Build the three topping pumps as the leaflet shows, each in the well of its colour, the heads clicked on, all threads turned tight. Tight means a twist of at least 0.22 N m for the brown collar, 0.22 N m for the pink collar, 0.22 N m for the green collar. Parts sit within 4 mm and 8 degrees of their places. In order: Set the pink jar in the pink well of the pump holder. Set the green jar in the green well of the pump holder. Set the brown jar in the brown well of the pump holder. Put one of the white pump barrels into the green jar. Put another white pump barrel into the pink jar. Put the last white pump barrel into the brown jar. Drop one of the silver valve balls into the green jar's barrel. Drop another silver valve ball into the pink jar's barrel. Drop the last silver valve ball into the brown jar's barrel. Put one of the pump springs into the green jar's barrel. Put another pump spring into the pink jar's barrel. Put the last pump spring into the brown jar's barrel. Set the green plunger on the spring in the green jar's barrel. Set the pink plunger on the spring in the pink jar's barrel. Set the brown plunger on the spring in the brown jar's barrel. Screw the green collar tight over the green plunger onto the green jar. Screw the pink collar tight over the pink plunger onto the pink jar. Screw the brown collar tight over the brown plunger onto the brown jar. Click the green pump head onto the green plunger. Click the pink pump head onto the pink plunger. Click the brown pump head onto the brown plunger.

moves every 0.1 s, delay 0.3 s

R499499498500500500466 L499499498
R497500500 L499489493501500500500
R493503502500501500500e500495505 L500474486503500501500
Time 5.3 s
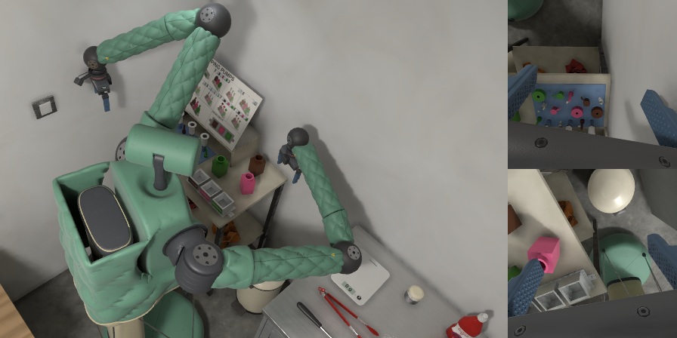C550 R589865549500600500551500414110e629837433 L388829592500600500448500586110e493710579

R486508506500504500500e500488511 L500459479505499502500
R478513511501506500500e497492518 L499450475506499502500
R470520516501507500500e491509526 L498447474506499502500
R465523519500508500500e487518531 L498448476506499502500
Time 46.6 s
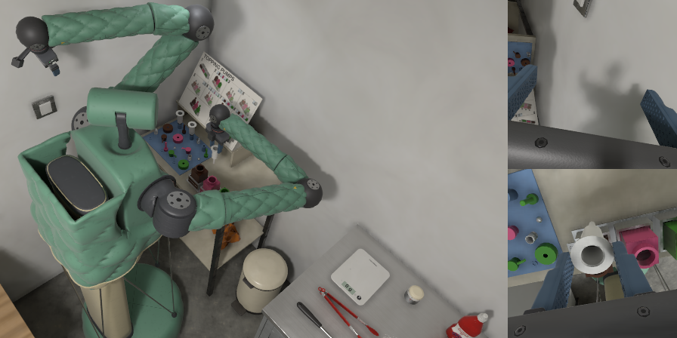C550 R512878581500600500569500427043e602833494 L361746548482583553432450554110e479711574

R514491449
R514491452
R512492458
R509494466
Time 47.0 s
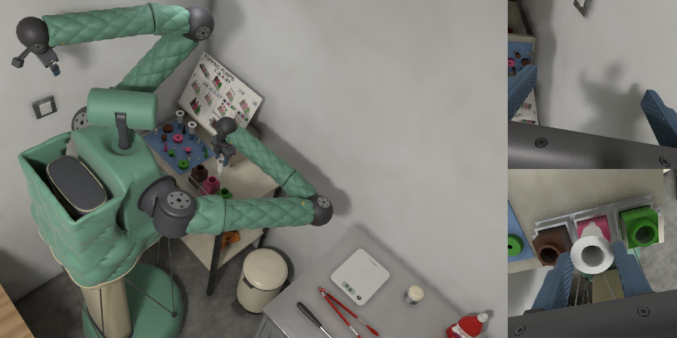C550 R520874559500600500568500427043e608831472 L361745547482583553432450554110e479711574

R506495474
R503498485
R501500493
hold
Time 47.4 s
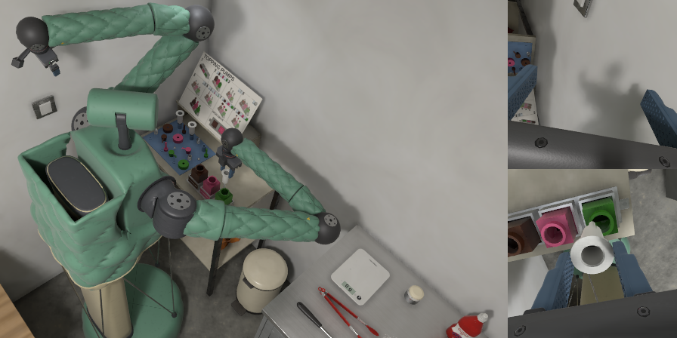C550 R524872545500600500569500427043e611829456 L361745547482583553432450554110e479711574

R499499500
hold
hold
hold
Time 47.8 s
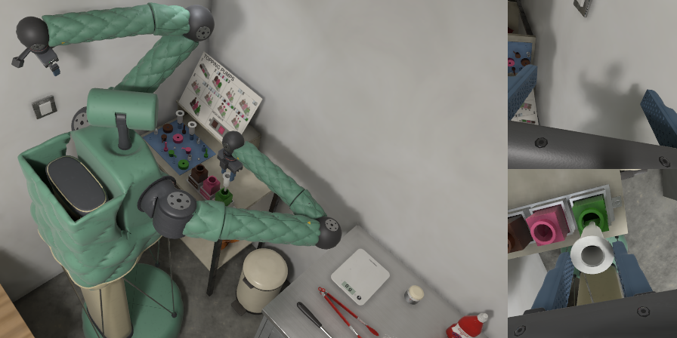C550 R525873543500600500569500427043e611829453 L361745548482583553432450554110e479711574

hold
R498499501
R497499502
hold
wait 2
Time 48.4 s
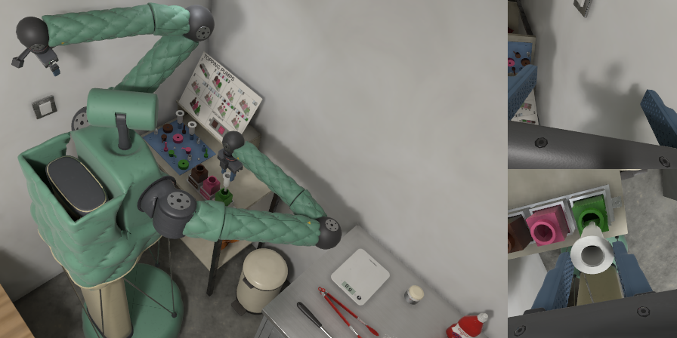C550 R525873543500600500569500427043e611829453 L361745547482583553432450554110e479711574

R498505499
R499512499
R499524499
R499532500
R498534500
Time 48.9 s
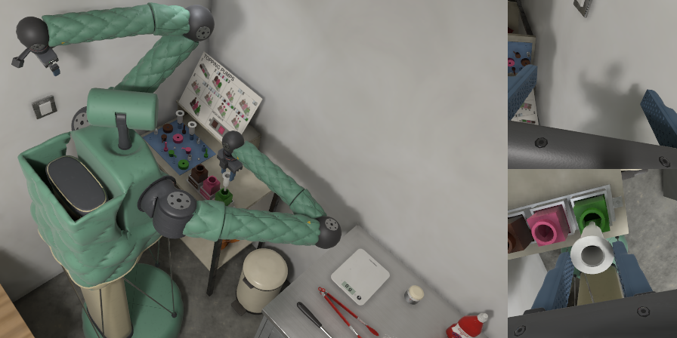C550 R525874543500600500569500427043e610830453 L361745547482583553432450554110e479711574

R498530500
R498529500
R498527500
R498523500
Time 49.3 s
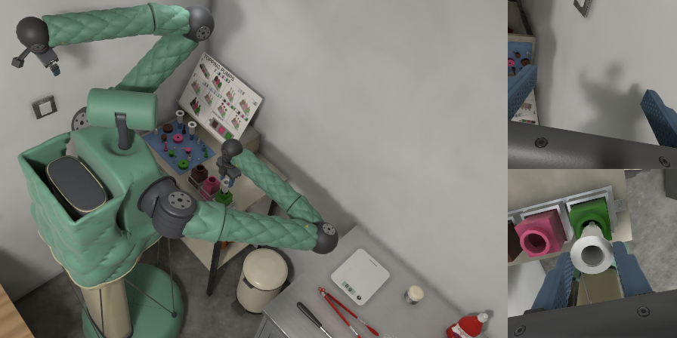C550 R525887543500600500569500427043e609838451 L361745547482583553432450554110e479711574

R499517500
R499512500
R499508500
hold
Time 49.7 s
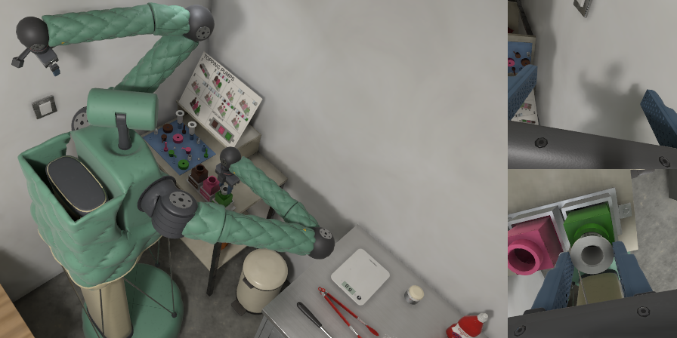C550 R525897543500600500569500427043e608843450 L361745547482583553432450554110e479711574

R498500500
hold
hold
R499499500500500500510
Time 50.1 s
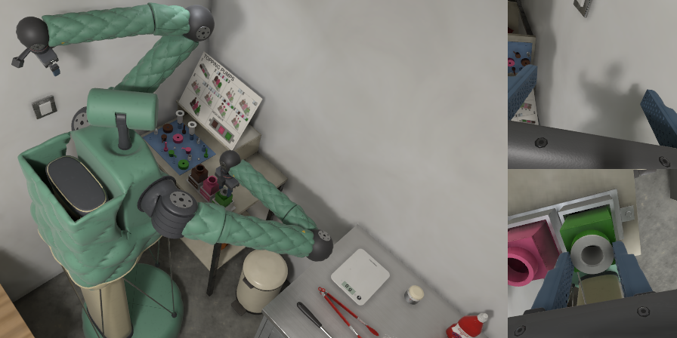C550 R525901543500600500569500427043e607845449 L361745548482583553432450554110e479711574

hold
hold
hold
R498497501
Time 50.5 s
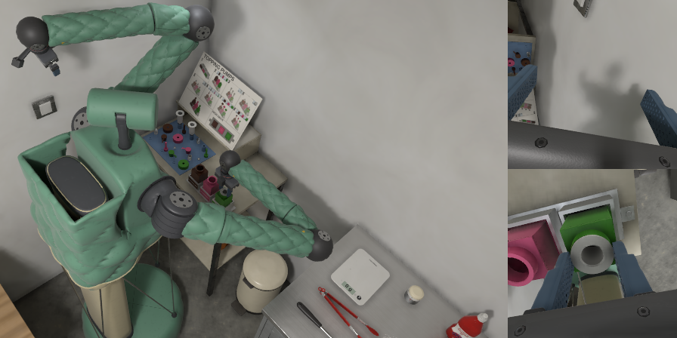C550 R525902543500600500569500427053e607845449 L361745548482583553432450554110e479711574

R498492501
R497488504500500500505e502492506
R493488514
R488492526
R482496540
